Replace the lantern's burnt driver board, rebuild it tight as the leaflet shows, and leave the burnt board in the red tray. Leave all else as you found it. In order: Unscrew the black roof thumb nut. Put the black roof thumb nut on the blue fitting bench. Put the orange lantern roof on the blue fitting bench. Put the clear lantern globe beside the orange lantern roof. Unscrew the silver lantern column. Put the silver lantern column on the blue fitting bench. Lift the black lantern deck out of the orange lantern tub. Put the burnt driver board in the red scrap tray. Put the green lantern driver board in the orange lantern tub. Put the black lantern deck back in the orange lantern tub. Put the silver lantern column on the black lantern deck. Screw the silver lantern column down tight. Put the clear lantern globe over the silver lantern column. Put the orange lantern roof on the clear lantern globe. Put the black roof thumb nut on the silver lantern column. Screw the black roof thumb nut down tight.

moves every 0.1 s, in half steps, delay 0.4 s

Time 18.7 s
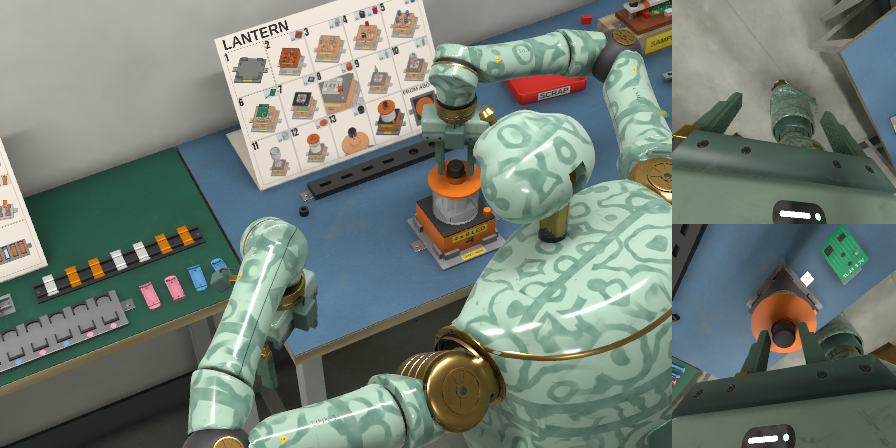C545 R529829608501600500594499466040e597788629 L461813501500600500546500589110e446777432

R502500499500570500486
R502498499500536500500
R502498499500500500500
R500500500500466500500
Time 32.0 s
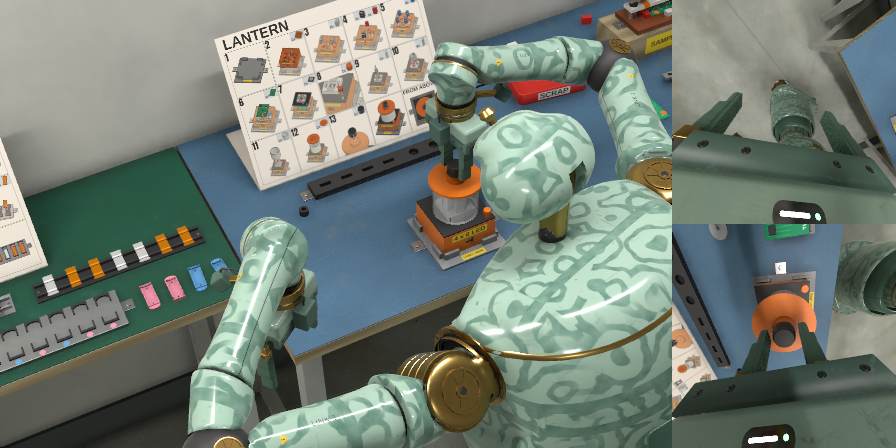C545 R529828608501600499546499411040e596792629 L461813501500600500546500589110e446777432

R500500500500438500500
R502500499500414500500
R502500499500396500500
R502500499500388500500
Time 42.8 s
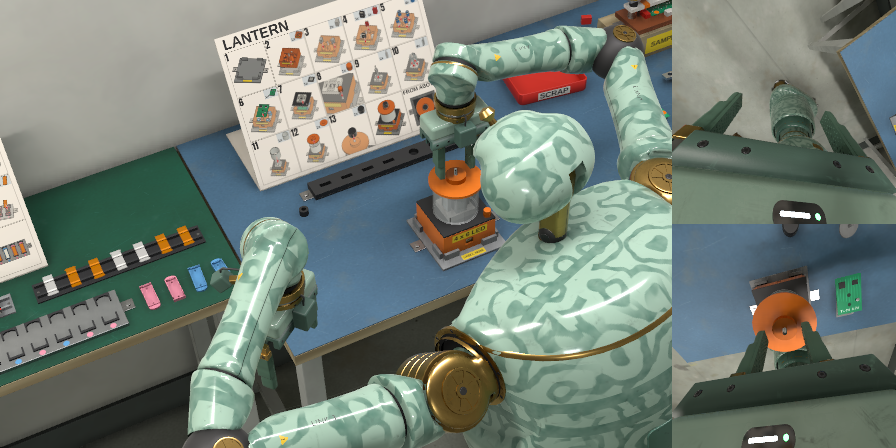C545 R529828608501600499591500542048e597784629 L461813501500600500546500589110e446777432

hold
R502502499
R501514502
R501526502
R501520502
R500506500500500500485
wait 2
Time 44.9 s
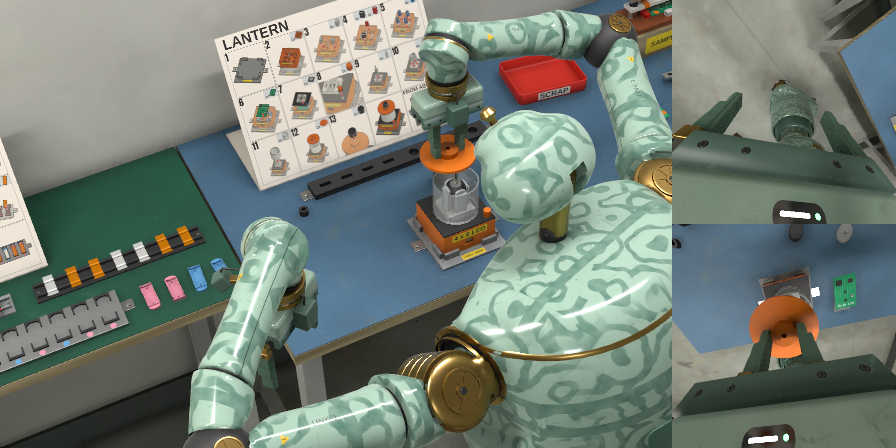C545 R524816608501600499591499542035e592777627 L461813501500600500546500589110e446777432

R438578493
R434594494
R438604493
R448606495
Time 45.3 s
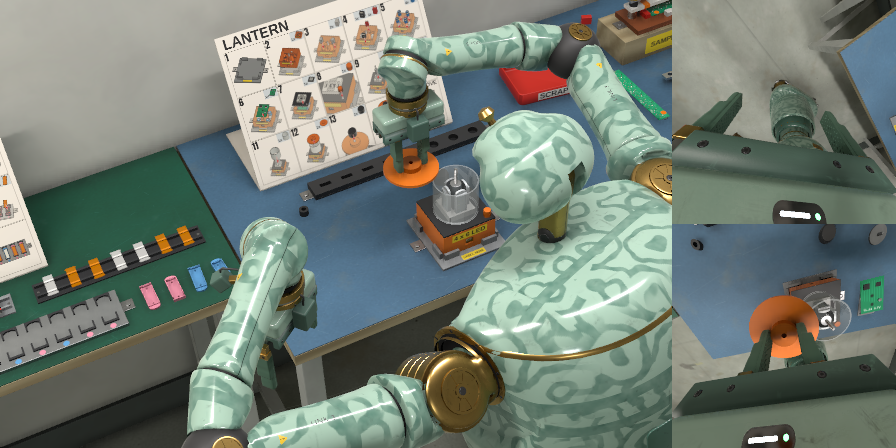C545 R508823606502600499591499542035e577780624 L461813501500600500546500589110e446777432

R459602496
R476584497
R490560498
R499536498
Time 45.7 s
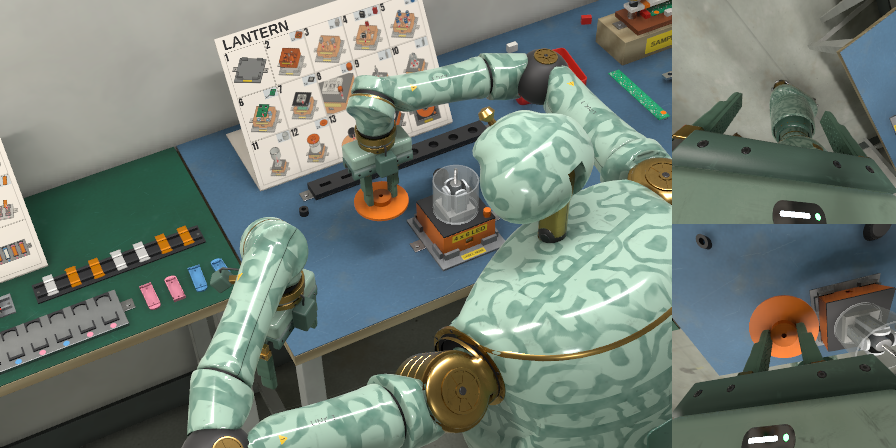C545 R493845604502600499591499542035e562794619 L461813501500600500546500589110e446777432

R502516499
R500506500
hold
hold
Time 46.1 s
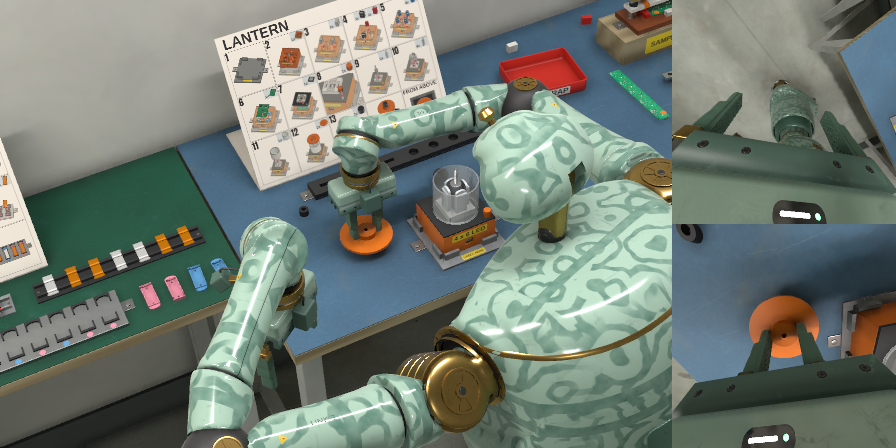C545 R489862604501600499591499542035e560802617 L461813501500600500546500589110e446777432

hold
R502500499
R502504499
R502508499
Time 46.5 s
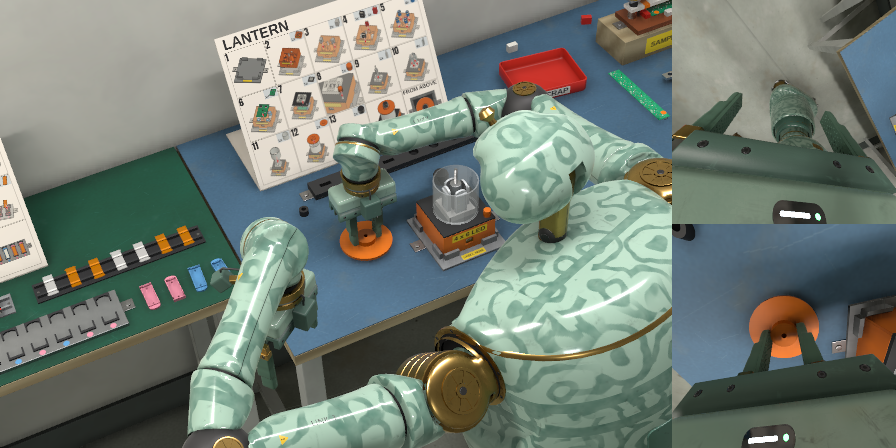C545 R488863604501600499591499542035e559803617 L461813501500600500546500589110e446777432

R500498500
hold
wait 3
R502500499
hold
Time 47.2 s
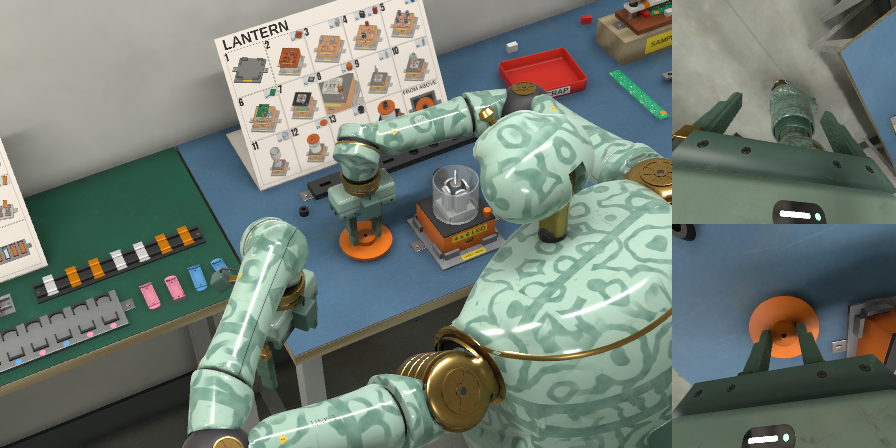C545 R488863604501600500591499542035e559803617 L461814501500600500546500589110e446777432

hold
R503500500500500500513
hold
R500500500
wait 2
R502482499
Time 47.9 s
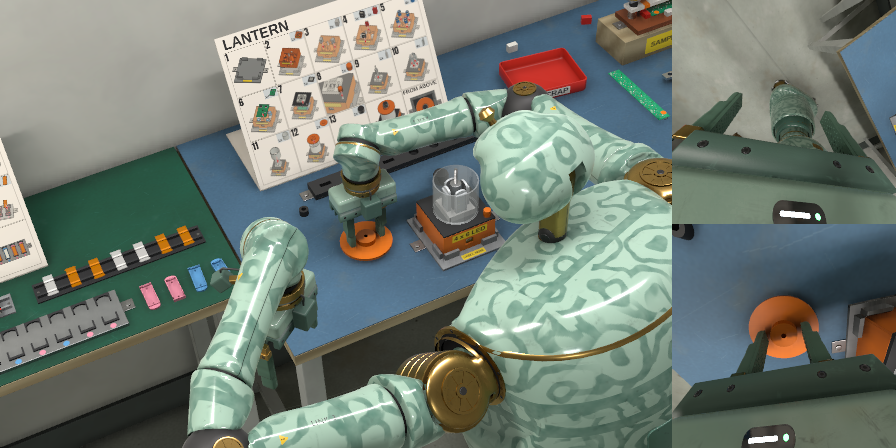C545 R489863604501600499591499542048e560803617 L461813501500600500546500589110e446777432

R502462499
R503446500
R503434500500500500508
R511424501
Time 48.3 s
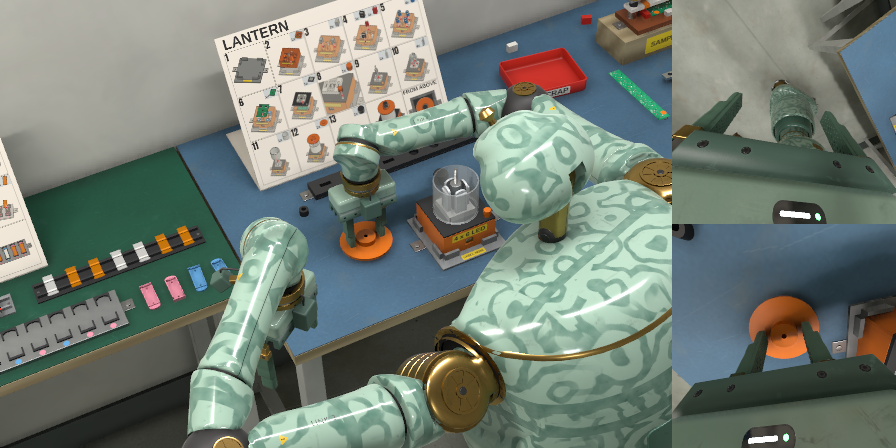C545 R488863604501600499591499542048e559803617 L461813501500600500546500589110e446777432

R524416500500500500516
R541408501
R555406505499500498512
R561420506
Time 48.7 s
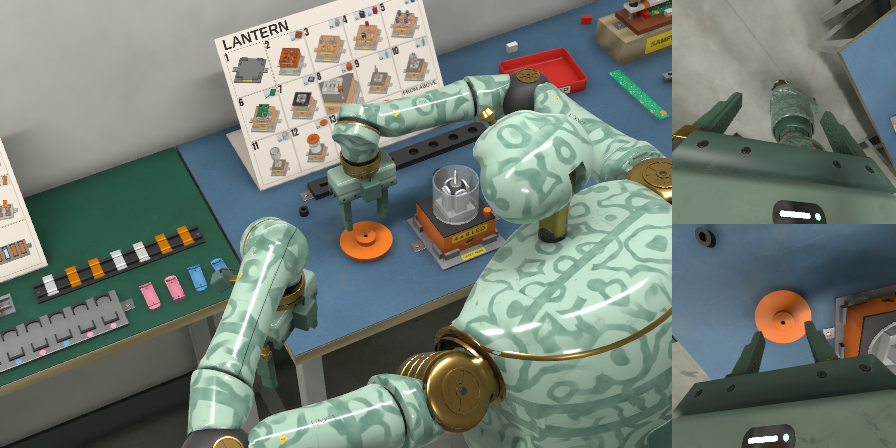C545 R489850604501600500591500542056e560796618 L461813501500600500546500589110e446777432

R558434505500500500512
R555452505
R554468504
R562478507
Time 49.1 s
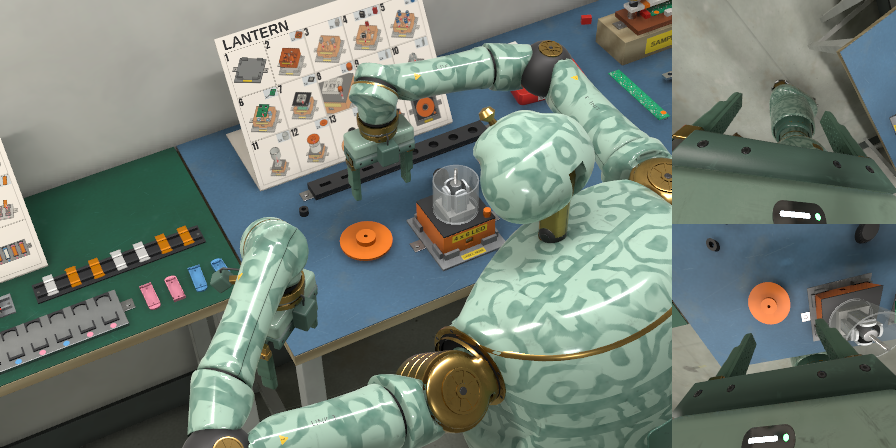C545 R498831605500600499591500542084e567785621 L461813501500600500546500589110e446777432

R570484508
R569492506
R561502506
R551524506
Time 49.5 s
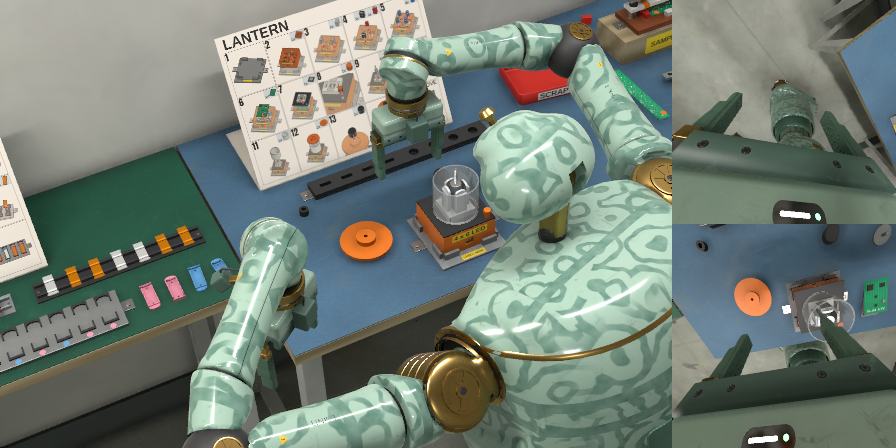C545 R510821606500600500591500542096e578779624 L461813501500600500546500589110e446777432

R544546504
R528554502
R513548499
R503528500
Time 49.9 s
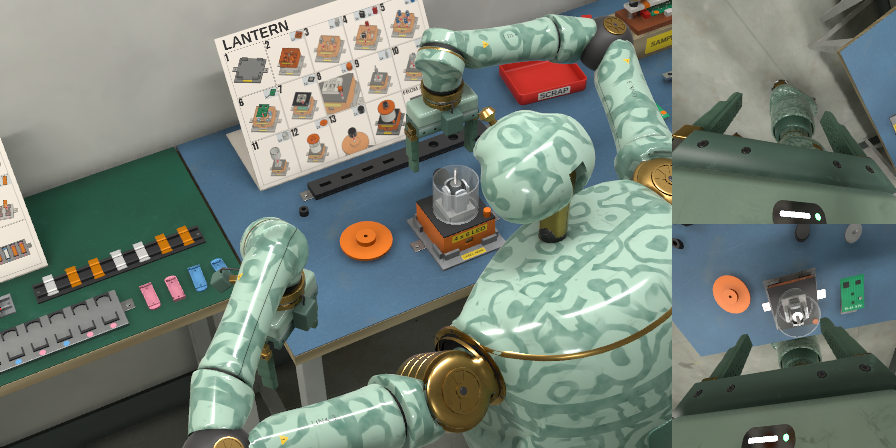C545 R524820608500600500591500542096e592778627 L461813501500600500546500589110e446777432

R500510500
hold
hold
R500518500
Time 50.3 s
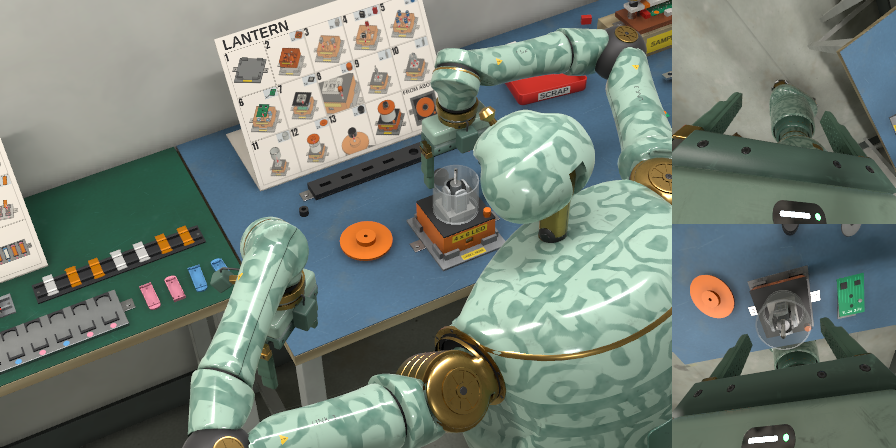C545 R529831608500600499591500542096e598785629 L461813501500600500546500589110e446777432

R498538501
R500546500
R500542500
R502524499
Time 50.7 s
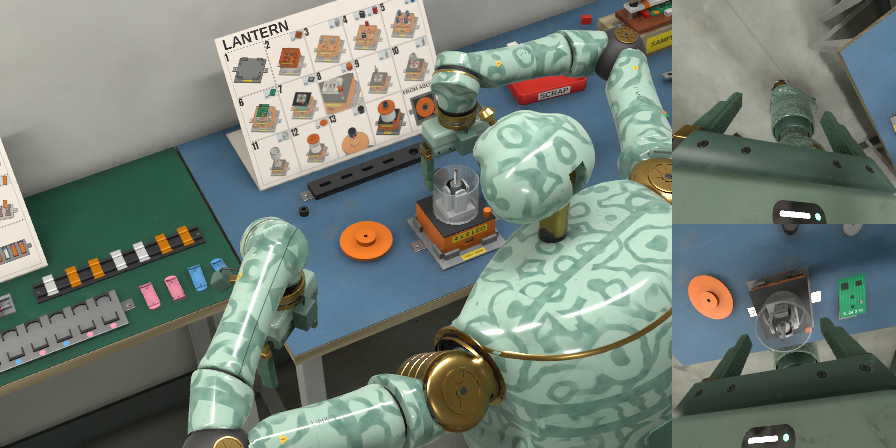C545 R529833608500600500591500542096e598787629 L461813501500600500546500589110e446777432

R502506499501500502482
hold
hold
hold
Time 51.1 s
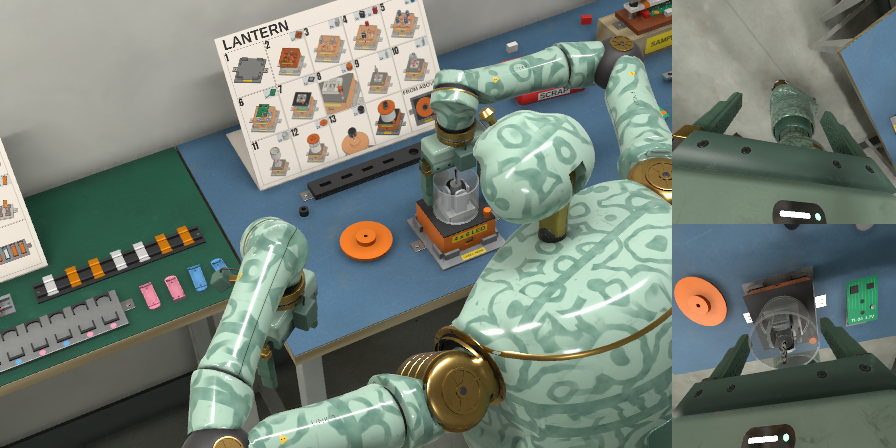C545 R529842608500600499591500542096e599791629 L461813501500600500546500589110e446777432

R500496500
R500478500500500500496
R502458499
R502442499
R502434499
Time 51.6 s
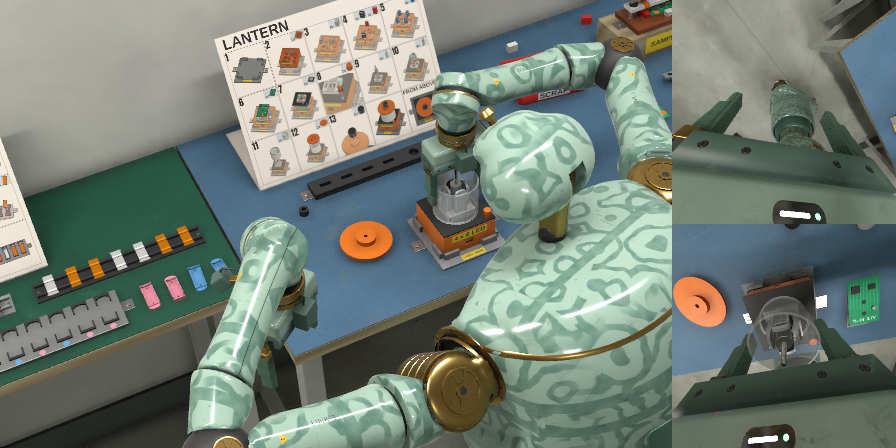C545 R529842608500600500591500542082e599791629 L461813501500600500546500589110e446777432

R502432499
R502434499
R500434500
R499434498
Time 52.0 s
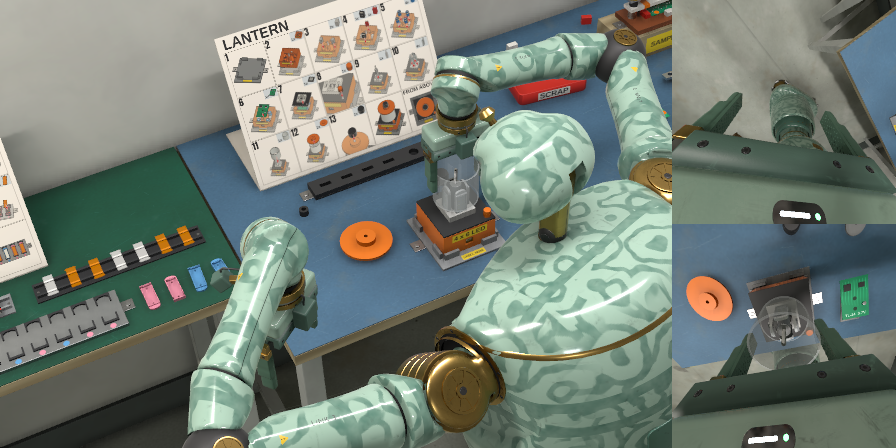C545 R529830608500600500591500542081e599785629 L461813501500600500546500589110e446777432

R496436495
R491442492
R478466487
R466494479
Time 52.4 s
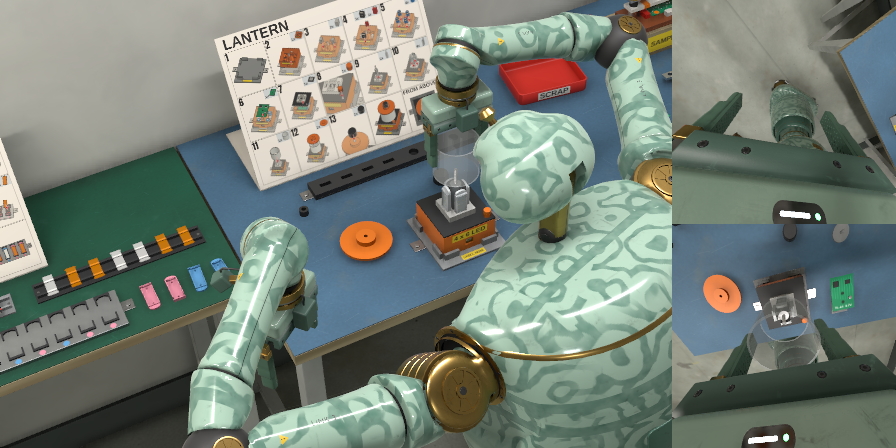C545 R529817608500600500591500542081e598779628 L461813501500600500546500589110e446777432

R455518473
R448532468
R435546461
R422558453
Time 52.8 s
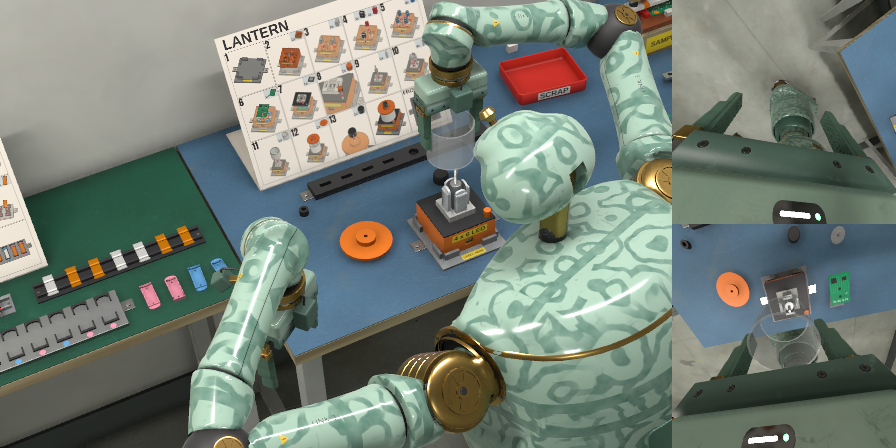C545 R525808606500600500591500542081e594771625 L461813501500600500546500589110e446777432

R420564450
R417568450
R418566452
R418566452
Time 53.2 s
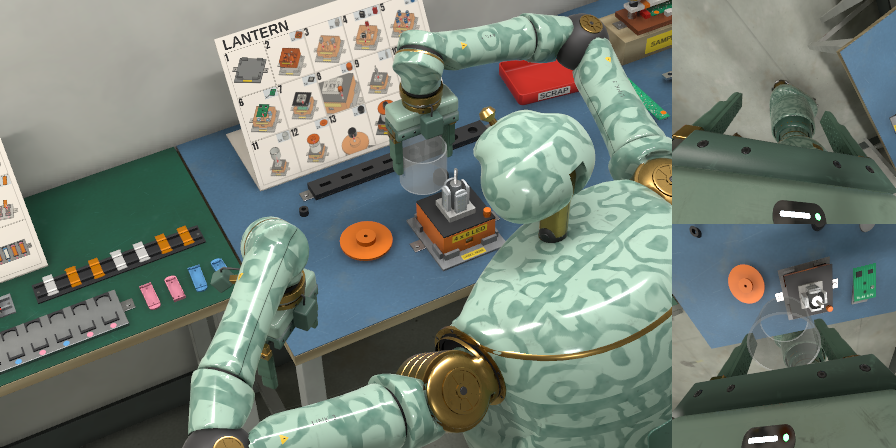C545 R512816598501600500591499542081e581775624 L461813501500600500546500589110e446777432

R417568450e422550453
R421570452
R437574462
R454578471
